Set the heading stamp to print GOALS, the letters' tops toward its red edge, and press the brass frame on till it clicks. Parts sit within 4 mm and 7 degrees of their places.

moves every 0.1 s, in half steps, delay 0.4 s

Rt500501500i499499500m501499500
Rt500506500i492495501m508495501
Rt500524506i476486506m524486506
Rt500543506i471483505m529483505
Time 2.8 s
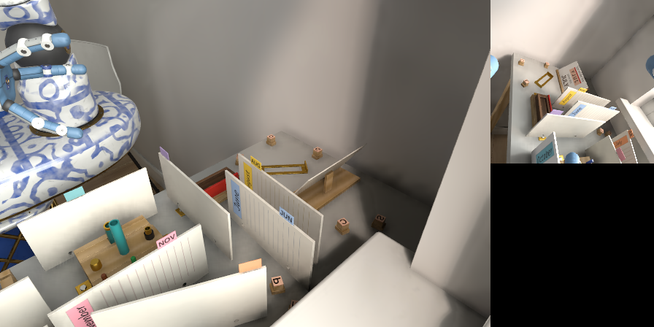C536 R427555382595517526528491404142t500418647i571541647m429541647e393473396

Rt500544503i471483502m529483502
Rt500547493i472484498m528484498
Rt500546483i479488496m521488496
Rt500543475i485492496m515492496
Rt500536467i492496497m508496497
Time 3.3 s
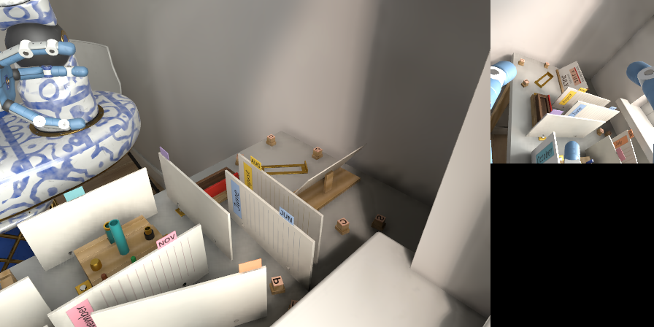C536 R427555382595517526528491404103t500441652i552530651m448530651e393473396

Rt500525473
hold
Rt500505492
Rt500501497
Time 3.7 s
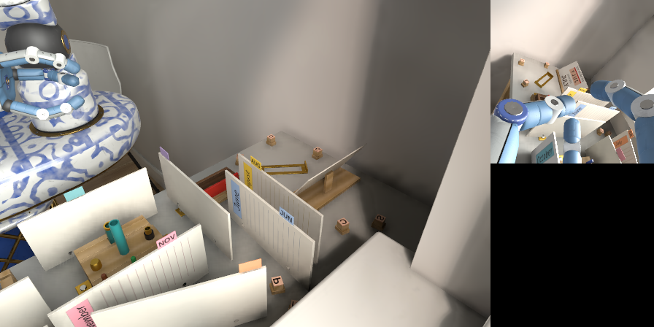C536 R427555382595517526528491404021t500502637i523513649m477513649e393473396

Rt500500497
B504500500
B513500500
B525500500
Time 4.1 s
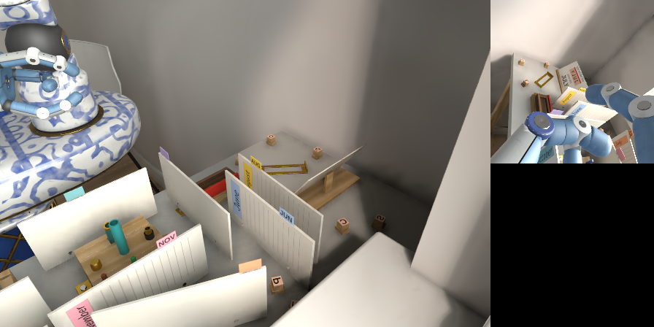C536 R427555382595517526528491404033t500526610i520512647m480512647e393473396

B536500500
B542500500
Rt500500501 B542500500
B538500500
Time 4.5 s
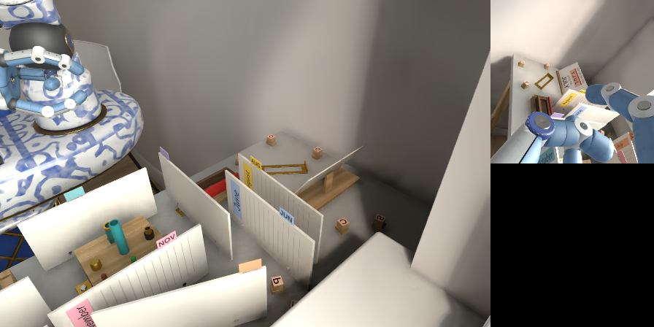C536 R430555384595517527528491404032t500526608i520512647m480512647e395473397

Rt500500502 B529500500
Rt500500501 B518500500
hold
hold
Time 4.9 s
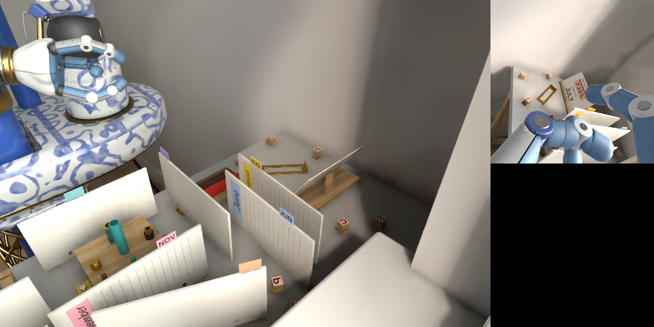C536 R443555396595517526528491404032t500526608i520512647m480512647e408473408

hold
hold
hold
hold
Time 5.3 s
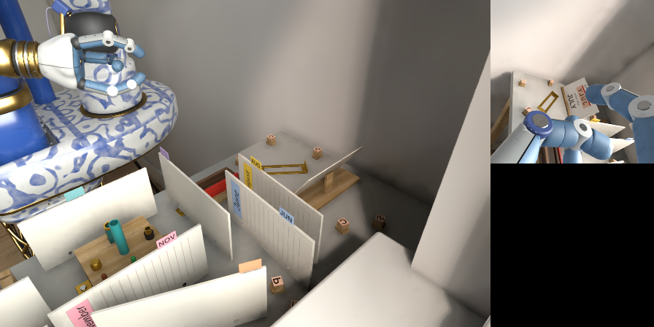C536 R448555400595517526528491404033t500526609i520512647m480512647e414473414

hold
R502502499501500502500
R506506500507498506500
R513512500515494511500
R519522499522492518500e507502495
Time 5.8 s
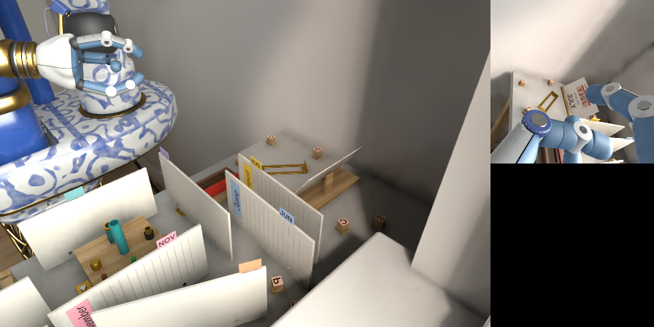C536 R448555400595517526528491404033t500526609i520512647m480512647e414473414

R526530501526490524500e507502497
R534536500532490533500e515500499
R542540499534492540500e519500499
R551544498535494547500e522500500
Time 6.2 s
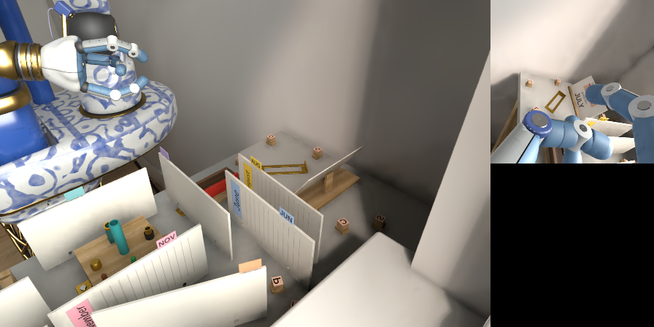C536 R450557400593521531532500405033t500526609i520512647m480512647e415473414

R557546498534498551500e522502502
R566544499533502554500e525502503
R575540501529508555500e526500505
R587536504525514555500e526500507
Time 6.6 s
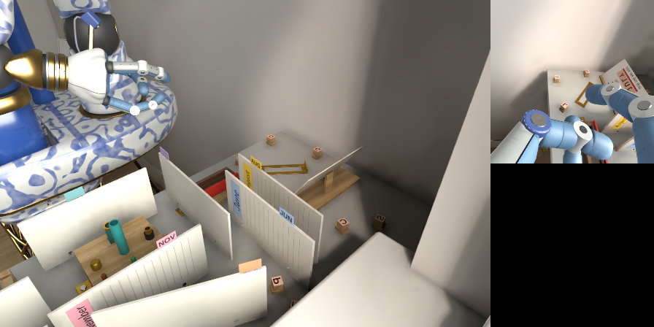C536 R457566401583535544534532411032t500526609i520512647m480512647e418474412

R593532508520518552500e525500510
R599524514516524549500e526500512
R601514519514528542500e525498514
R602506528512530536500e522500513
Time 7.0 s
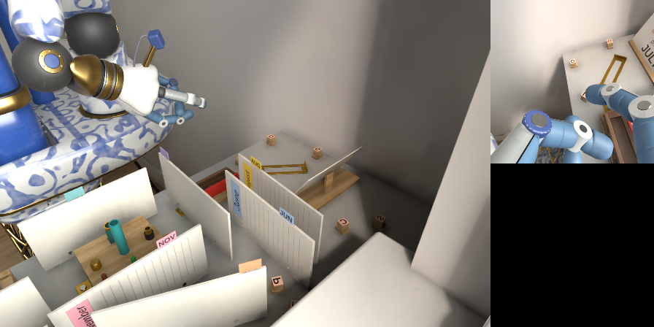C536 R472576401565554554513562422033t500526609i520512647m480512647e424475412

R600500533509530531500e520500514
R595494537509530524500e518500514
R586490540509530518500e516500513
R573488541507526512500e511498511
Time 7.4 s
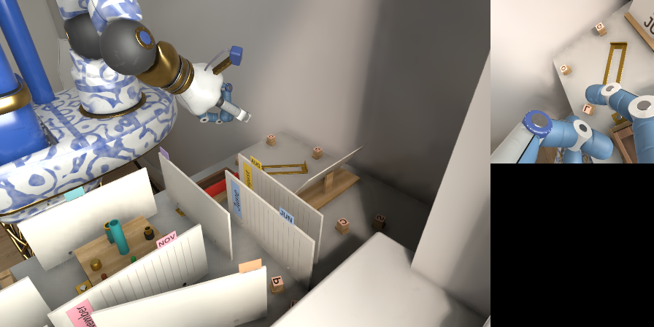C536 R493581404552568551477569432032t500526609i520512647m480512647e430475413

R561486537507522508500e508498510
R547486529507518506500e507500508
R531490520504512505500e504500505
R516494513503506501500
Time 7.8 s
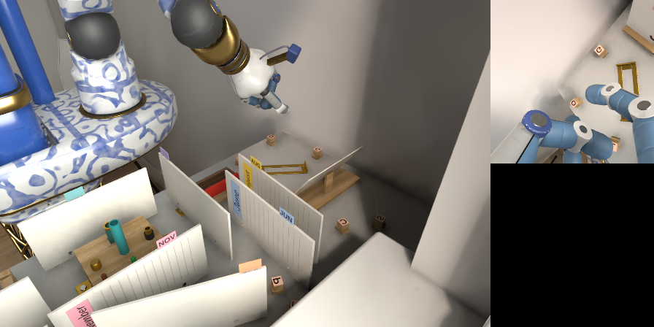C536 R513580412550574545451567444032t500526609i520512647m480512647e435476416

hold
hold
hold
R502502499483504500500
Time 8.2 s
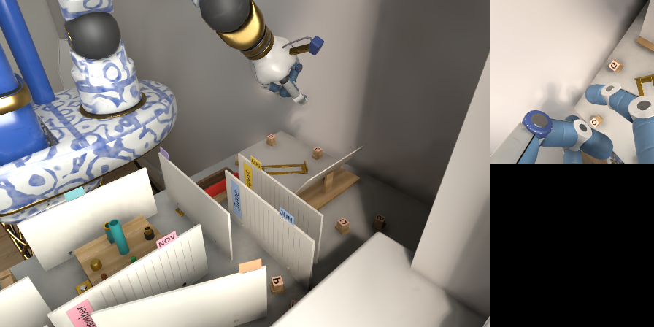C536 R522578418551575542442566453032t500526609i520512647m480512647e437475417

R503508497468510501500
R503530492462512501500
R509554484465510498500
R516580479479506495500
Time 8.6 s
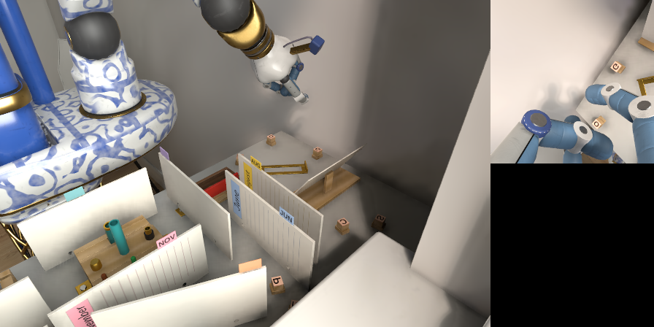C536 R522578418552575541442566452032t500526609i520512647m480512647e437475418

R519596478496500495500e539558387
R523592481523492498500
R523576487541488502500
R513552495537488503500
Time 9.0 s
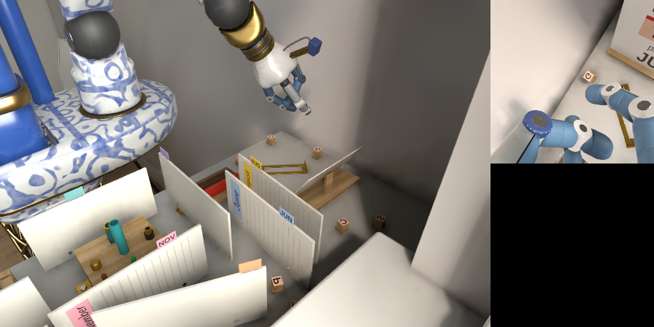C536 R524587415555582517439553441032t500526609i520512647m480512647e437474422

R504528499524492502500
R499510498511496500500
hold
hold
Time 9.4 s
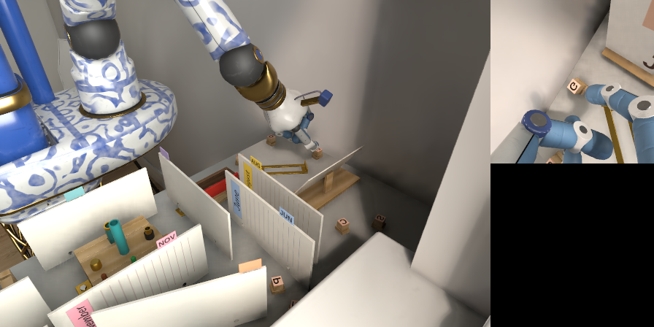C536 R529605412553577535442563449032t500526609i520512647m480512647e447488400

hold
R510508509500502500500
R522518518
R525522521500502500500
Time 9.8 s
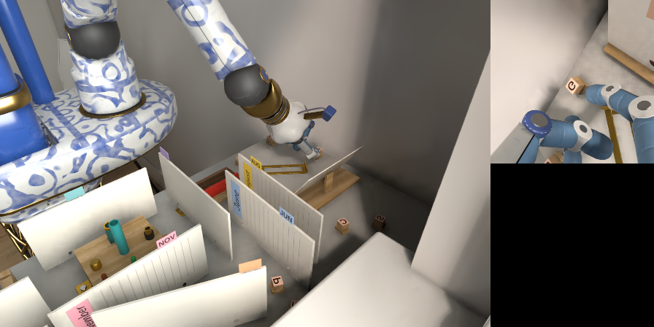C536 R529607413552574543443567452032t500526609i520512647m480512647e451494396

R522522519t500500499
R516516515
R512510510
R506504504
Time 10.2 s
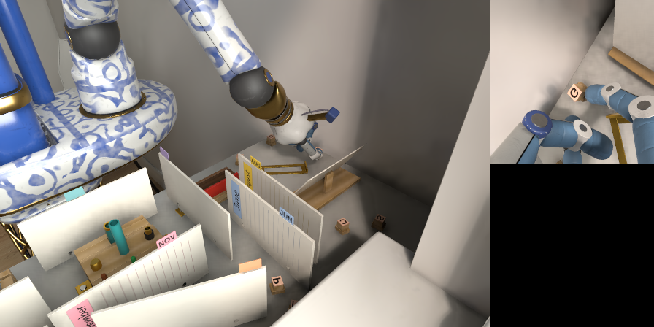C536 R532610415552574542443567453032t500526609i520512647m480512647e452495395

Rt500500501
hold
hold
Rt500500499i498498501m502498501
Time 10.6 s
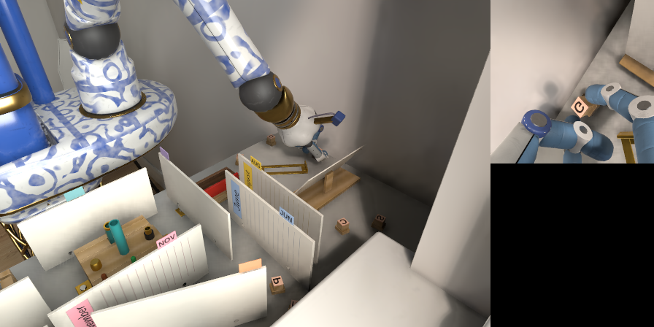C536 R535613418552574542443567453032t500526608i520512647m480512647e456499394

hold
Ri498498500m502498500
Rt500500501i496498500m504498500
Rm504498499
Ri496498499
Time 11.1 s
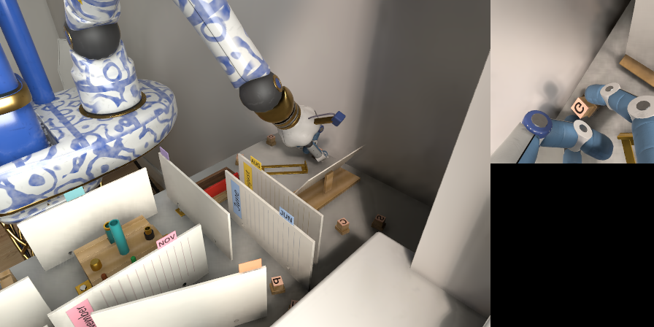C536 R535613418552574542443567453031t500526609i519511648m481511648e456499394

Ri496498499m504498499
Rt500500499
Ri496498499m504498499
Ri495498498m504498499
Ri494498498m505499499
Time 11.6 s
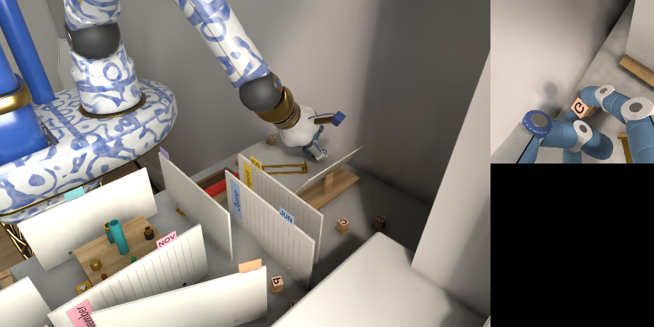C536 R535613418552574542443567453025t500526609i515509648m485509647e456499394

Rt500500501i493498497m506499498
Ri493499497m507500497
R500490500i493500497m508500497
R498480501497502499500
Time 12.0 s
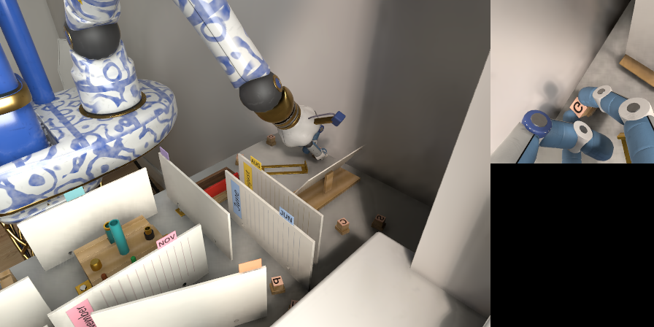C536 R535613418552574542443567453023t500526608i514507647m486507647e456499394

R495472504489500498500
R489468506480496497500
R475476512474484499500
R461490515475470503500
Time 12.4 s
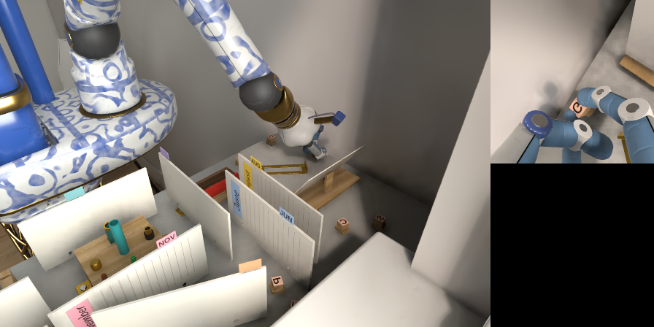C536 R535612418552574542442567453022t500526609i513507647m486507647e456499395

R451498518484456508500
R448500520493448511500
R453500516511450511500
R461502510526456512500
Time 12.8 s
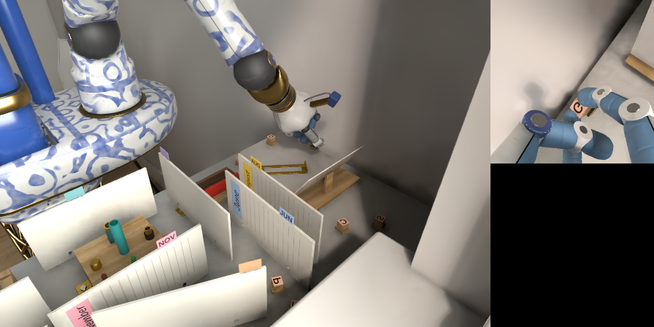C536 R532606419552579534446561442022t500527609i513507647m486508647e452491401

R474510504530468510500
R487514500526482507500
R496508500517492504500
R499502498505498502500
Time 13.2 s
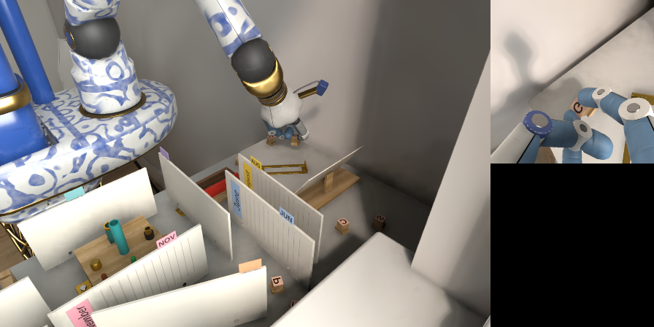C536 R521606423534582545467556424022t500527609i513507647m486508647e454488406

R500500500
hold
R500502500
R500508500501502502500
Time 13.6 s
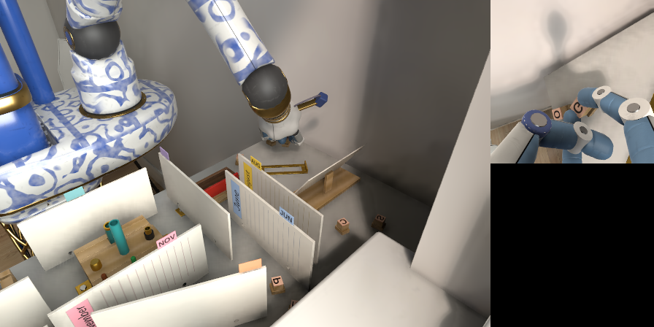C536 R517608424521574564475567430022t500527609i513507647m486508647e458496400

R502514499
R503516501501502502500
R500518500501502502500
R500514500
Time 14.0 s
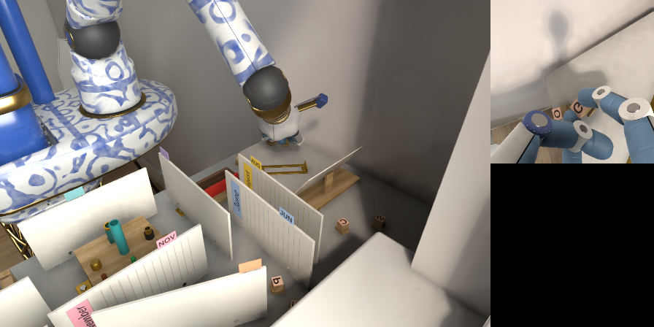C536 R517608424520574564475567430022t500527609i513507647m486508647e458496400

R500508500
hold
hold
hold
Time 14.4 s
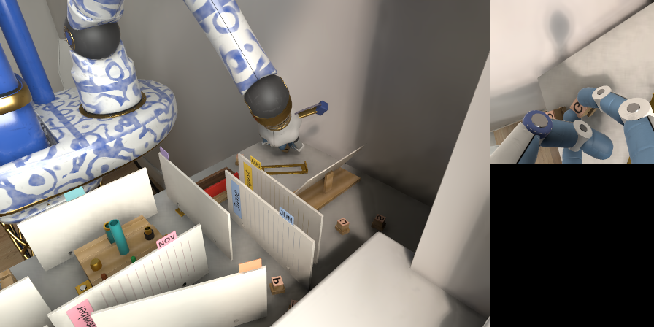C536 R517612424520574564473567431022t500526609i513507647m486508647e460499398

R500500500
hold
R500502500
R500504500
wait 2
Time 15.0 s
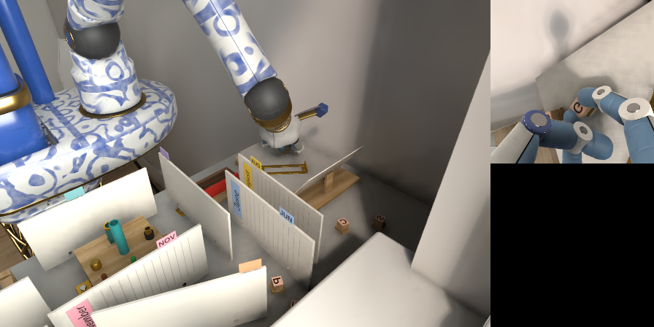C536 R517613424520574564473567431022t500527609i513507647m486508647e460499398

hold
hold
R500502500
R500504500
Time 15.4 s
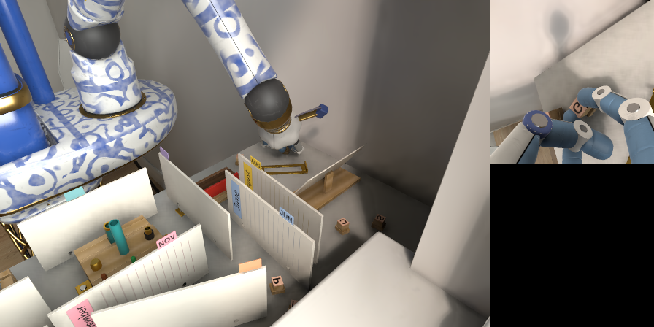C536 R517613424520574564473567431022t500527609i513507647m486508647e460500398

hold
hold
hold
Ri503501500m497501500
hold
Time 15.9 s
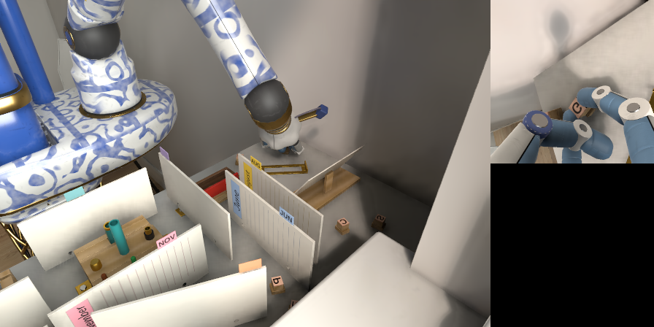C536 R517614424520574564473567431022t500527609i513506647m486507647e461500398

Ri502502500m498502500
Ri502502500m498502500
Rt500500499i502502500m498502500
Ri502502500
Ri503502500m498502500
Ri503502500m498502499
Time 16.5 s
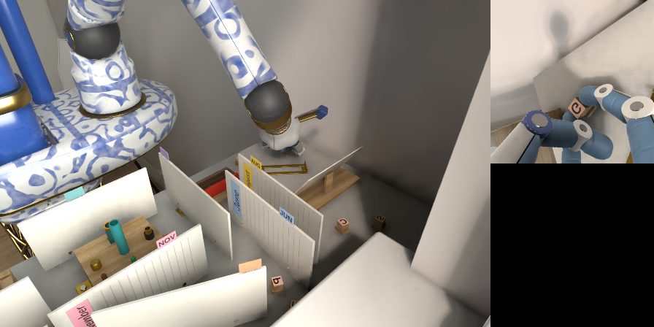C536 R517614424520574564473567431026t500526609i516508647m484509647e461500398

Rt500500501i502502500
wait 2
Rt500500499
Rt500485519i496497500m504498500
R500492500t500452537i499500500m500500501
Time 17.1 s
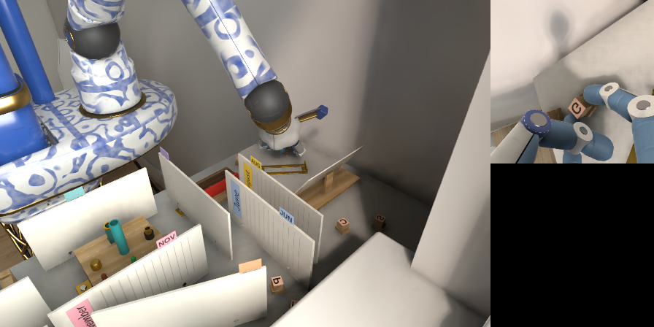C536 R517614424520574564473567431031t500527609i519511647m481511646e461500398

R500484500t500459532i501500500m499500500
R498476501t500469517i502501500
R498468501501502502500t500488504
R499462498497510510500t500493502e482470522
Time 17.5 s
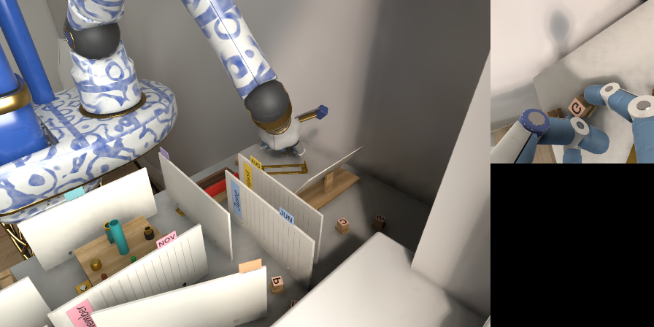C536 R517614424520574564473567431025t500519620i518510647m482511646e461500398

R497462497494520517500
R495470498489534528500
R495478498484546536500
R497486497481558541500
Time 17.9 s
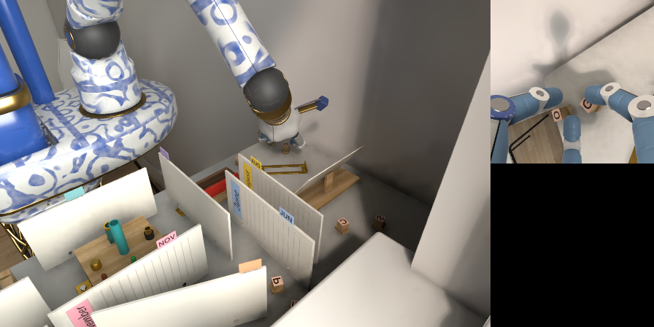C536 R517608424520574564471567431027t500480646i519511647m480511646e459497400

R497494497479568542500
R500500500476576539500
R504500505473580536500
R505504509473578530500
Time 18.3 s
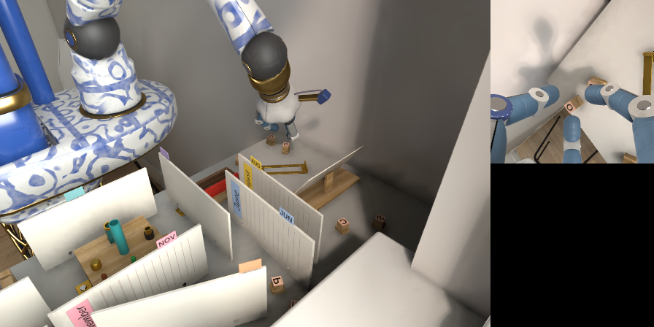C536 R516602423519585550438550439029t500477647i520511647m480511646e456488410

R510506509472576523500
R512510510474570516500
R511510511478558508500
R507510508482542504500e517512566
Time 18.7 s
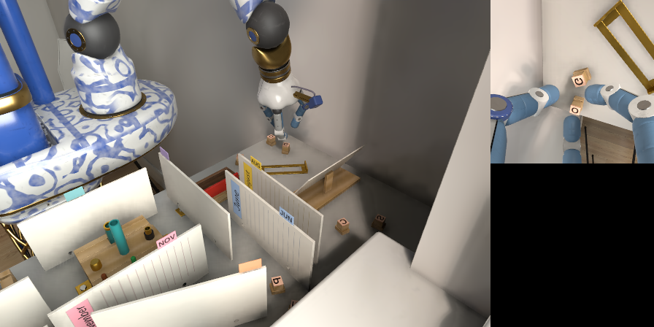C536 R516602422515596524404520480029t500477647i520511647m480511646e457482428

R505506507489528504500e515512556
R504502505494514502500e510508533
hold
hold
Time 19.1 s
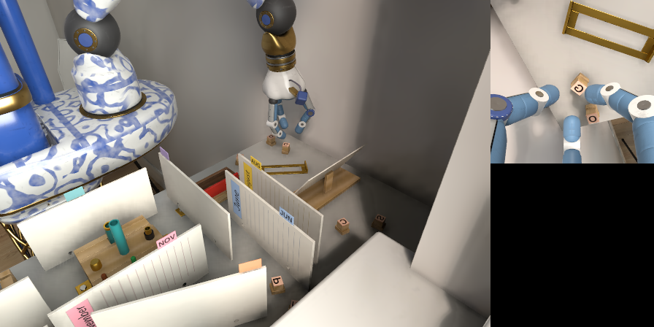C536 R518604423511599501404511524029t500477647i520511647m480511646e460482444

hold
R499516498e510510505
R500530496e522518509
R503536497500498500500e528522511
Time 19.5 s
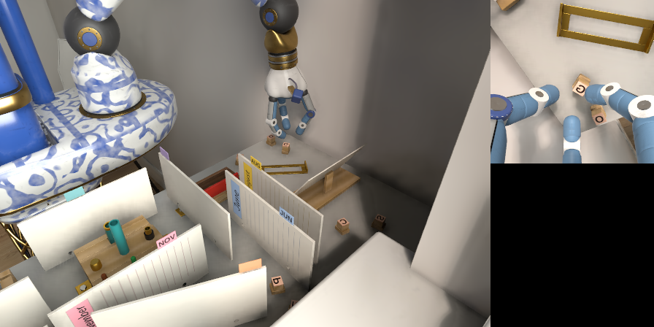C536 R519605424510599496406511533029t500477647i520511647m480511646e463484452

R503534497e525522510
R501526497
R502516499
R500508500
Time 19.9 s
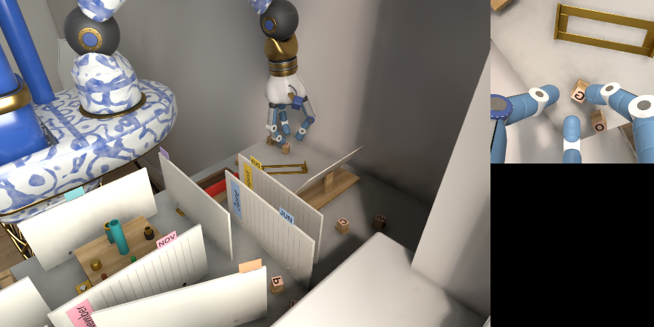C536 R519609423510599496406510533029t500477647i520511647m480511646e465486453

hold
hold
hold
Ri497499501m503499501
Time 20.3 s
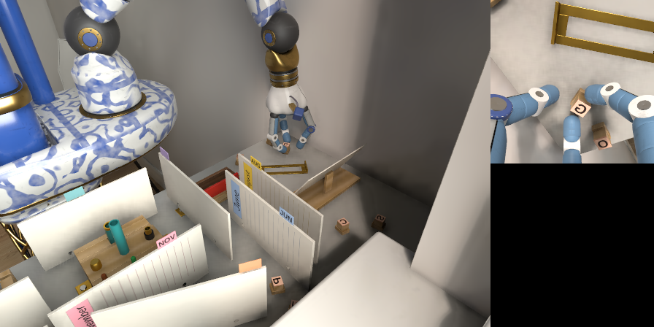C536 R519614423510599496406510532029t500477647i520511647m480511646e469489454

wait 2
Ri497498500m503499500
Ri497498500m503498500
Ri496498499m503498500
Ri496498499m503498500
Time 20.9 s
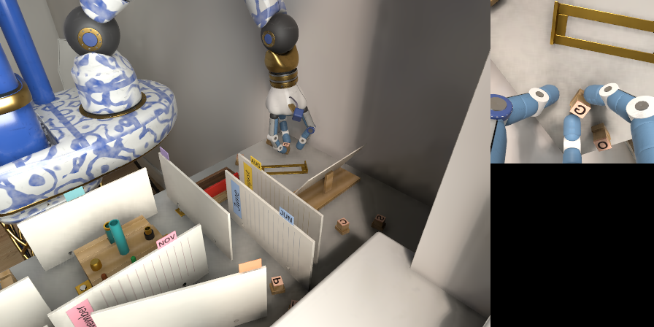C536 R519614423510599496406511532027t500477647i518511648m482510647e469489454

Ri497498499m504498499
Ri496497499m504498499
Ri495497498m505498498
Ri494498498m506498498
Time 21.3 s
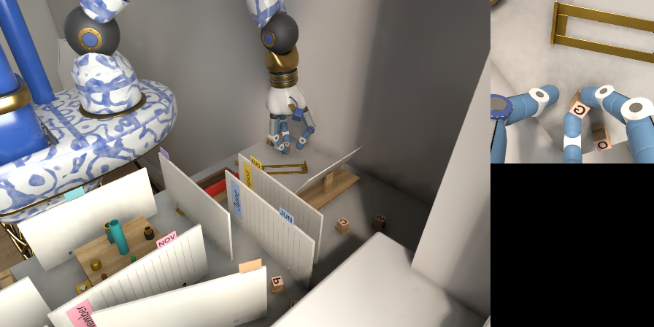C536 R519614423510599496406511532023t500477647i515509648m485509647e469489454

Ri493499497m507498497
R500498500i493500497m507499497
R500490500499500496500i492501497m508500497
R497476497499498492500
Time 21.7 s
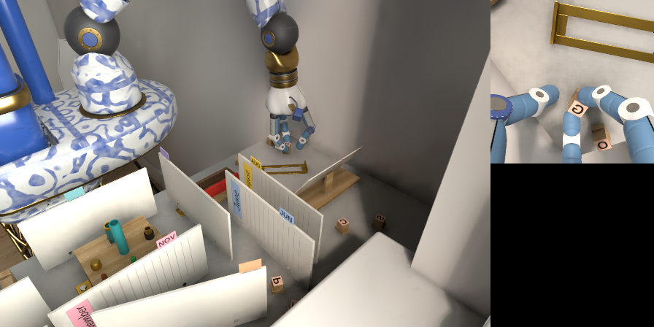C536 R519614423510599496406511532020t500477647i514506647m486507647e469489454

R479444484495490481500
R460416468489478472500
R433408448482462481500
R413416428478450498500
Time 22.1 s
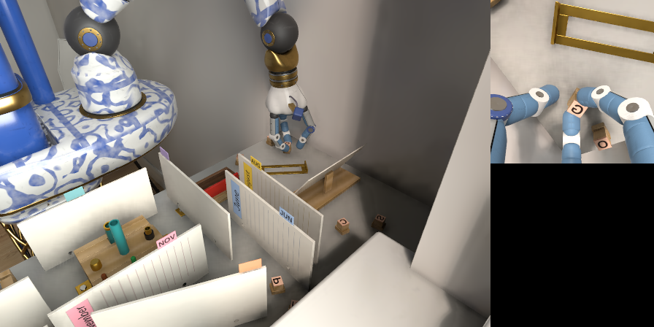C536 R519614423511599496406512532019t500477647i513506647m486507647e468489454

R405446418480442516500
R400476411485440529500
R400494410492438531500
R400502411500438528500
